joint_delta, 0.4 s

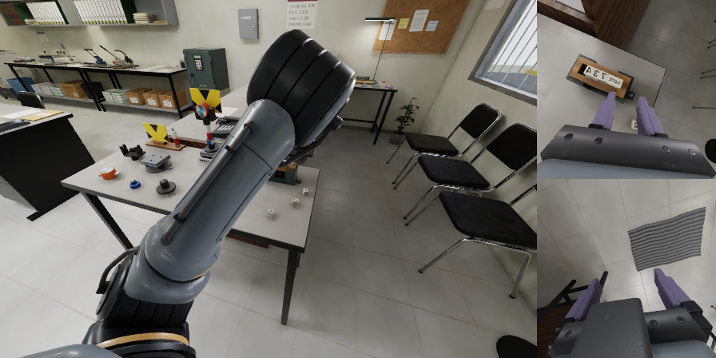R joints 90 0 -109 80 -71 4 -153, 461 46 706, 0 1 -100, -59 -81 -1, 94. L joints 141 6 124 98 13 22 39, 436 700 988, 16 53 -84, 96 -29 -1, 38. Torso joints 245. Base. Head 77 37. Camera 179 84 1393, 18 78 -61, 97 -22 0

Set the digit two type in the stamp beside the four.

L435469565408369699784500 B500500500
